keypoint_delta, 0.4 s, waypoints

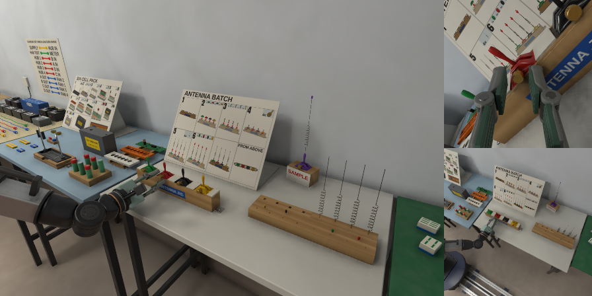R -212 416 703, 56 0 83, 51 79 -34, 23. Base. Camera 476, -1 41 91, 100 2 0

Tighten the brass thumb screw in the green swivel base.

R492500491497497502504503498 B500500500
